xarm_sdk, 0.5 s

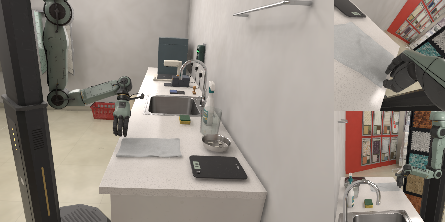R 243 -262 45, -8 -2 -100, -68 -73 7, 19, tips 20 37 149, 27 75 150, 5 76 149, -16 77 146. Camera -399 -1159 543, 69 65 -32, 69 -72 5
arm.set_servo_cartesian([243.4, -261.7, 44.5, 176.2, 2.7, -43.2])
arm.set_gripper_position(141)
arm.move_thumb(19.6, 37.0, 148.8)
arm.move_index(27.4, 74.9, 149.7)
arm.move_middle(5.4, 75.6, 149.3)
arm.move_ring(-16.5, 76.8, 145.8)

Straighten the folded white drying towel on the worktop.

arm.set_servo_cartesian([243.5, -259.4, 21.6, 176.3, 2.7, -43.2])
arm.set_gripper_position(151)
arm.move_thumb(19.5, 36.5, 147.9)
arm.move_index(27.3, 75.3, 149.8)
arm.move_middle(5.4, 76.0, 149.3)
arm.move_ring(-16.5, 76.7, 145.8)
